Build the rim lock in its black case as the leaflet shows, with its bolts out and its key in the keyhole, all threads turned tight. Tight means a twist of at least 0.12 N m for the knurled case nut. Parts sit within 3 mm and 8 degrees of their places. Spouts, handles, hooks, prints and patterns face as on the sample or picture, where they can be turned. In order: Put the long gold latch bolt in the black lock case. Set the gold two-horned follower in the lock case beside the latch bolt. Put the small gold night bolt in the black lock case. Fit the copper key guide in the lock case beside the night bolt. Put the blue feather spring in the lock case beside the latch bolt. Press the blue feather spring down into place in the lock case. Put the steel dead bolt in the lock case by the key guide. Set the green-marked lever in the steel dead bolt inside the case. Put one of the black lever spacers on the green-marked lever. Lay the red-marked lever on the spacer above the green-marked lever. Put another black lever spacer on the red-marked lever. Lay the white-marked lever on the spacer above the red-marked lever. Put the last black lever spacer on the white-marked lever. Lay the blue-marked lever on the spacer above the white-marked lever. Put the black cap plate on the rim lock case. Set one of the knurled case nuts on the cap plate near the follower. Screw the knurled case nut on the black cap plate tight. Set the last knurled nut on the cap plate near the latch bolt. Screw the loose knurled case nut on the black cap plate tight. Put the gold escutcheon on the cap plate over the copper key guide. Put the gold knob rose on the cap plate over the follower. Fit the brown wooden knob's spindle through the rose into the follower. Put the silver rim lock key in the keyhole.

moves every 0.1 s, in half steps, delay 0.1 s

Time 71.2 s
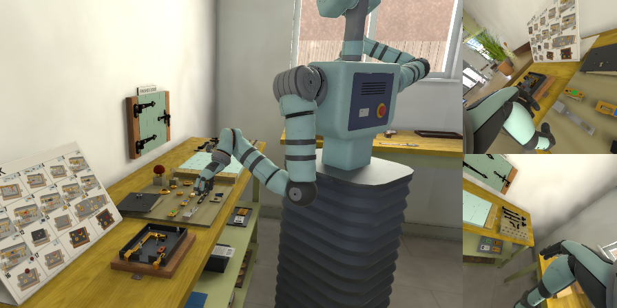C515 R628512653500600499441500581080t513490603i518589604m503590605e701496600 L482598494486599501552506585016t514481591i514440592m505463562e554584470

L534508601494512489500e490504561
L532512599493510491500e492502561
L531518592495510493500e498500559
L528522578497508493500e504498549
L518524550499504496500e500498526
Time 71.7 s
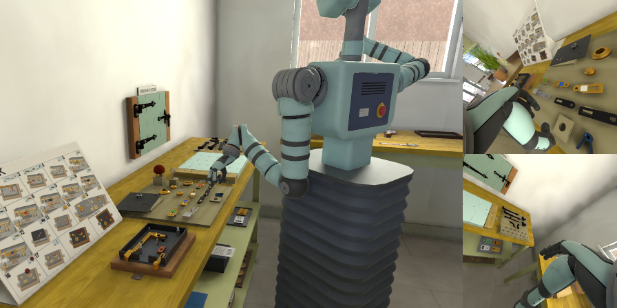C515 R628512653500600499441500581080t513490603i518589604m503590605e701496600 L492601521494600495562508578016t514481591i514440592m505463562e553586487

L508524524500502498500e491500503
L501516506
hold
L499498496
hold
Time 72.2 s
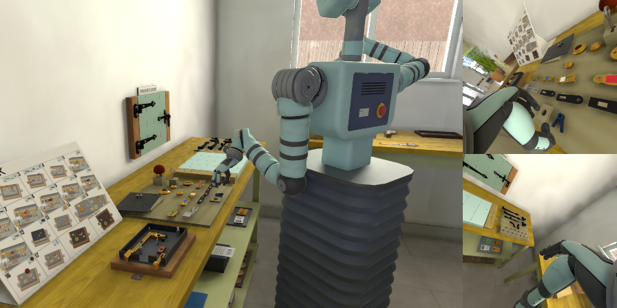C515 R628512653500600499441500581080t513490603i518589604m503590605e701496600 L495606529496600494563508577016t514481591i514440592m505463562e552585490

L500498498
hold
hold
L501498496
hold
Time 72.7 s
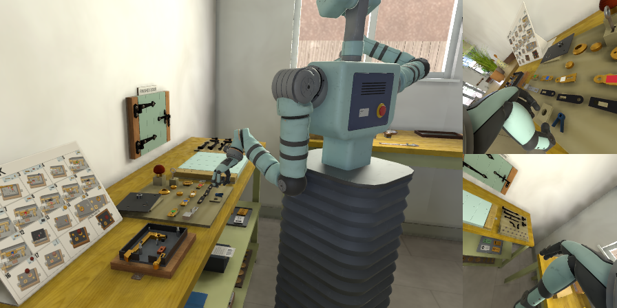C515 R628512653500600499441500581080t513490603i518589604m503590605e701496600 L495606529496600494563507577016t514481591i514440592m505463562e552585490

hold
L498498498
hold
Lt500500501i500499501
Lt500505507i498493508
Lt501514513i498482513
Lt500523512i499476510
Lt500521507i501480504
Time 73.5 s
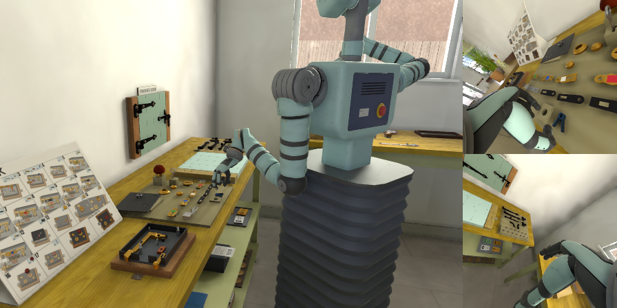C515 R628512653500600499441500581080t513490603i518589604m503590605e701496600 L495606529496600494563507577021t514483594i513436597m505463562e552585490

Lt499516501
Lt498508499
Li500498500
Lt499502500i500498500
Lt500498501i500502501
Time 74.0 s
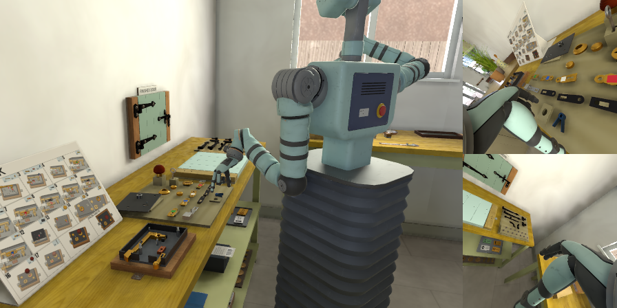C515 R628512653500600499441500581080t513490603i518589604m503590605e701496600 L495606529496600494563507577058t513508604i513412604m505463562e552585490

Lt500490501i499511501
L500500498t500485501
Li500511500
L498502498t500491500i500511500
Lt500490499i500513500
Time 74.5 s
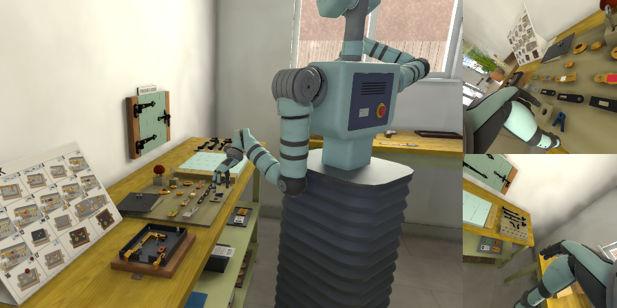C515 R628512653500600499441500581080t513490603i518589604m503590605e701496600 L495606529496600494563507577039t513495605i513424605m505463562e552585490

L498500498t500488500i500513500
L500500498t500490500i500512500
L500502498t500491500i500512500
Lt500491500i501512500
L498500498t500490500i501511500
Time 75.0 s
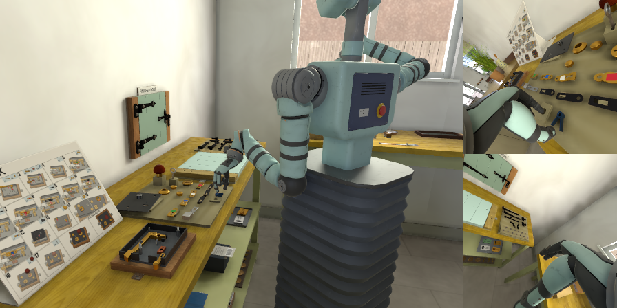C515 R628512653500600499441500581080t513490603i518589604m503590605e701496600 L495607529496600494563507577018t513483605i513441605m505463562e552585490

L498500498t500489500i500506500
L498500498t500499499i500503499
L500500498t500494498i501508498m500500499
L500502498t500497500i500501500m500500501
Lt500495499i500502499m500500499
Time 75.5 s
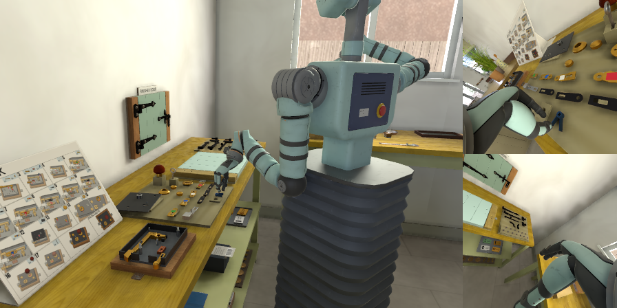C515 R628512653500600499441500581080t513490603i518589604m503590605e701496600 L495608528496600494563507577003t513473604i513452605m505463562e552586489

L498500498t501494498i501504498m500500498
L498500500t500501501i500498501m500500499
L500502500t500500501i500499501m500500501
Lt500497500i500502500m500501500
L498500498t500501500i500498500m500500499
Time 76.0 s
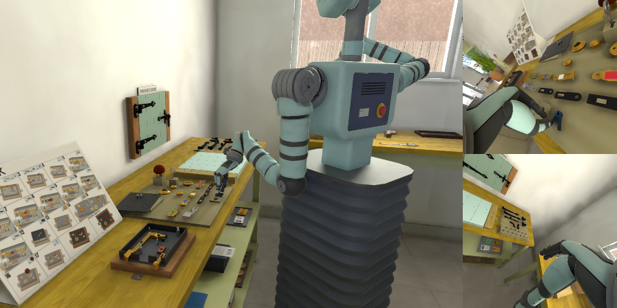C515 R628512653500600499441500581080t513490603i518589604m503590605e701496600 L495609529496600494563507577000t513469604i514453605m505463562e551586489

L498500498m500500501
L498502498
L500506498i499498501
L500512498e486502486
L498516498e485502483
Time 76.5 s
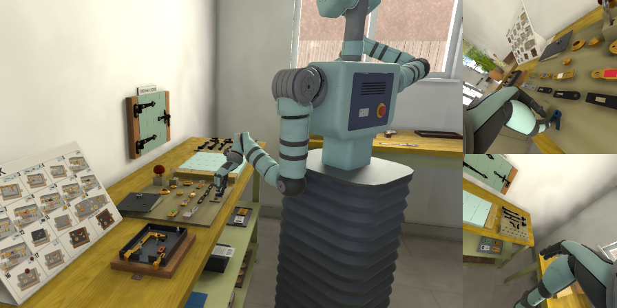C515 R628512653500600499441500581080t513490603i518589604m503590605e701496600 L495610529496600494563507577000t513470604i514452605m505464562e551586488

L499516496
L498510498
hold
hold
L498502498t500500501
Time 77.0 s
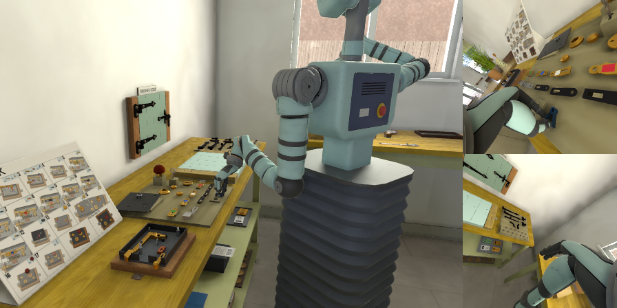C515 R628512653500600499441500581080t513490603i518589604m503590605e701496600 L495613529496600494563507577000t513469604i513451606m505464563e549586486

Li500502500
Lt500497501i501506500
L498502498t500495500
L498502498t500494500i501506499
Lt500495498i501506498m500500499
Lt501491497i501508497m500500497
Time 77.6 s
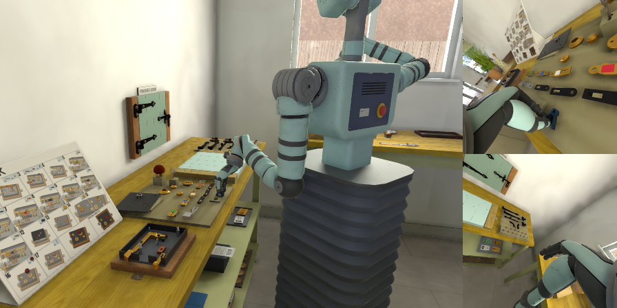C515 R628512653500600499441500581080t513490603i518589604m503590605e701496600 L495612529496600495563507577000t513468605i514455606m505464563e549586486

hold
Lm500500497
Lm500500497
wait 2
L499492496m500500497
L497482493
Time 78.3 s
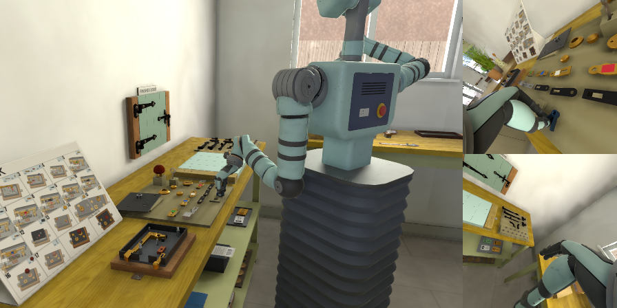C515 R628512653500600499441500581080t513490603i518589604m503590605e701496600 L495613529496600494563507577000t513467605i514457605m505463558e549586486

L489466482
L480456464500498500500
L466456439500496500500
L453460419500494500500
L447470408500492500500e489500472
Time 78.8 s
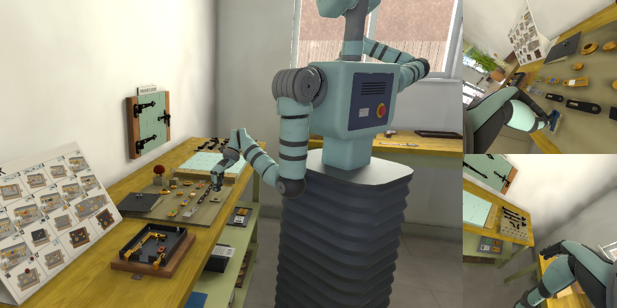C515 R628512653500600499441500581080t513490603i518589604m503590605e701496600 L492605523496600495563507578000t512466605i514457605m505463555e550586486

L445478406498490502500e489500472
L445482406498490502500e485500471
L443486403500490500500
L443490403500490500500
L443494403498490502500
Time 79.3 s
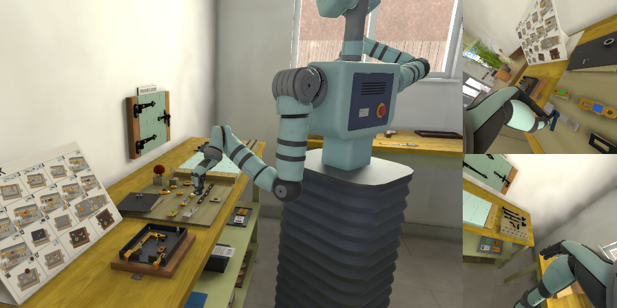C515 R628512653500600499441500581080t513490603i518589604m503590605e701496600 L475598495497600495555506583000t512466605i514457605m505463555e545586477

L444496401498490502500e460486435
L444498401500490502500e459480428
L443502403500492500500e461476429
L445506406500492500500e465472429
L448510412500494502500e469468430
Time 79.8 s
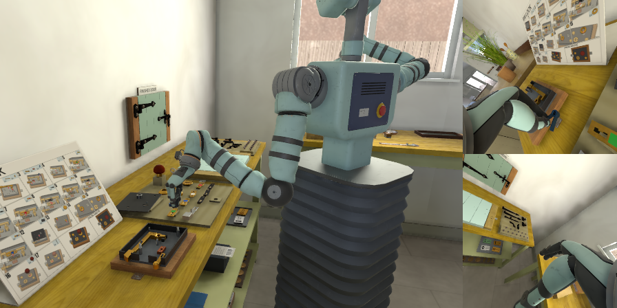C515 R628512652500600499441500581080t513490603i518589604m503590605e701496600 L460598469498600494547507588000t512466605i514457605m505463555e534582461

L454514421500496502500e476466435
L470520446e485474455
L485520471500498500500e494484473
L494512489
hold
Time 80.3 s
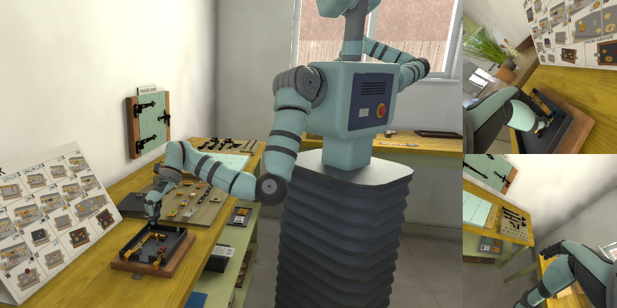C515 R628512652500600499441500581080t513490603i518589604m503590605e701496600 L450602452498600494544507589000t512466605i514457605m505463555e529575447

hold
hold
hold
hold
L500502500
L500506500502500502500
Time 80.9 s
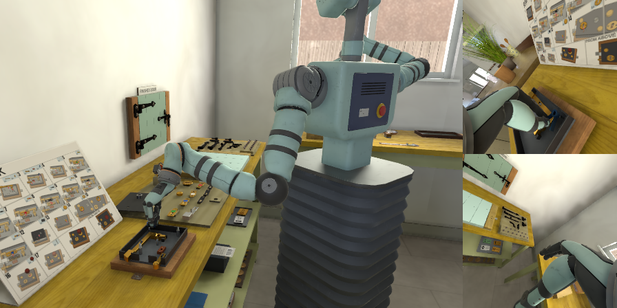C515 R628512652500600499441500581080t513490603i518589604m503590605e701496600 L449603452498600494544507590000t512466605i514457605m505463555e529574446

R500498500 L500508500
L500508500
L500508500
L500506500
hold
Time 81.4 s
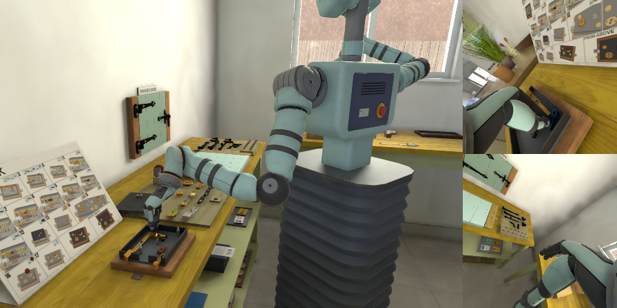C515 R628512652500600499441500581080t513490603i518589604m503590605e701496600 L449606452496600494544506590000t512466605i514457605m505463555e529574446

hold
L500500500
hold
hold
Lt502492497m500499499
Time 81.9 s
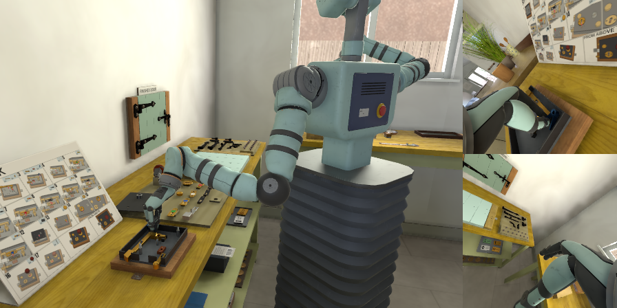C515 R628512652500600499441500581080t513490603i518589604m503590605e701496600 L450606452496600495544506590000t512466605i514456605m505463555e529574446

Lt501496499i500504499
Lt500501500i500501500m500501500
Li500499500m500501501
L498500500t500502500i500499500
Lt500502500i500498500
Lt500503500i499496500
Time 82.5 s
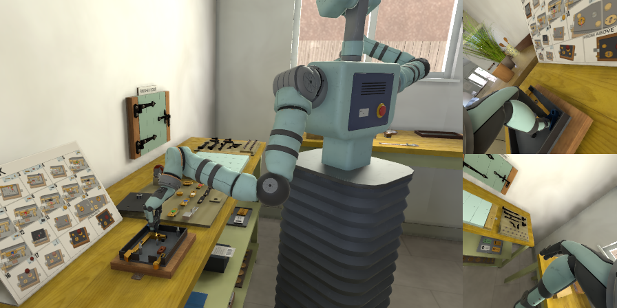C515 R628512652500600499441500581080t513490603i518589604m503590605e701496600 L449606452497600494544506590000t512468605i514456606m505464555e529574446

Li499495499
Lt500501500i499494499
hold
Li500498500m500500504
hold
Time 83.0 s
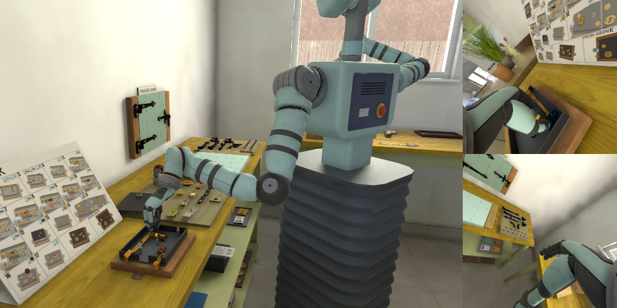C515 R628512652500600499441500581080t513490603i518589604m503590605e701496600 L449606452497600495544506590000t512470605i513451605m505464555e529574446

Lt501499500m500500503
Lm500500502
Lm500500502
hold
L500492500m500500502
L500482500m500500502
L493478503494500501500
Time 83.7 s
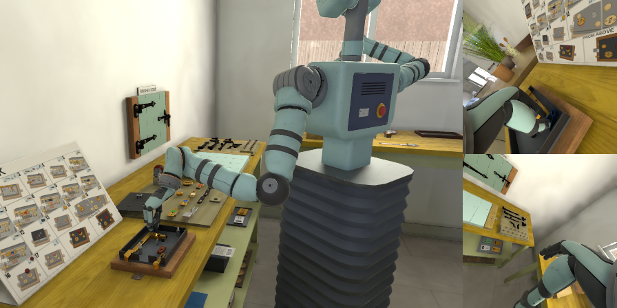C515 R628512652500600499441500581080t513490603i518589604m503590605e701496600 L449606452497600495544506590000t513470605i514452605m505464560e529574446

L478482509485500506500
L474490510483500507500
L479500507489500504500
L487506504496500501500
L496506501
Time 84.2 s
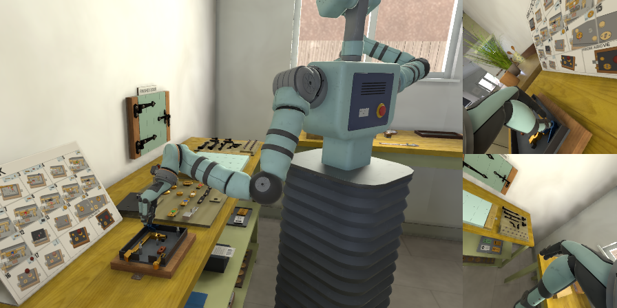C515 R628512652500600499441500581080t513490603i518589604m503590605e701496600 L445603453493599485543516589000t513469605i514452605m505464562e525574448

L498506500
L498508498
L498510498t501502500
L498514498
L498514498t502504500
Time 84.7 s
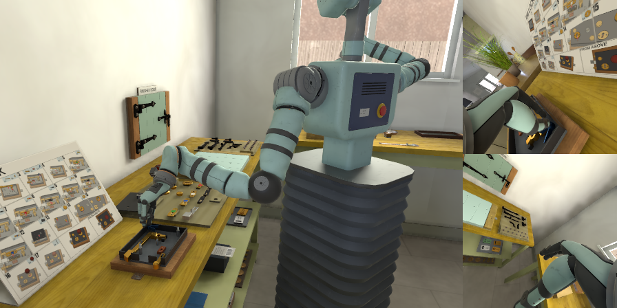C515 R629512653500600499441500581080t513490603i518589604m503590605e701496600 L444604454493598484543518588000t512467604i514452605m505464562e524574449

L498512498t502505501e499496492
Lt502507502
hold
Lt502509503
L498508500
Lt502510503
L498506500t503511503
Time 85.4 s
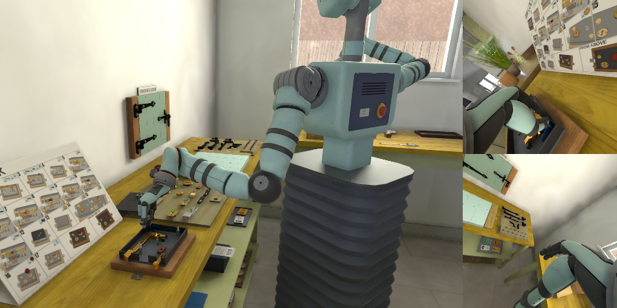C515 R629512653500600499441500581080t513490603i518589604m503590605e701496600 L444605453492598484543518588000t512466603i514452605m505464562e524574448

L498502500
L498500500t503512503
L502498500t502512503
L506500501t503512503
L510500502t502512503
L510504502
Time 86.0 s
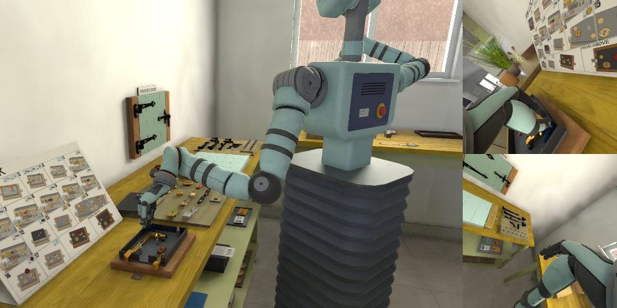C515 R628512652500600500441500581080t513490603i518589604m503590605e701496600 L445604453493598484543518588000t514468604i514452605m505464562e525574448

L506508501t499512503
L504512501t497513503
L502516500t496514503
L500518500t495515502
L500522500t494516502
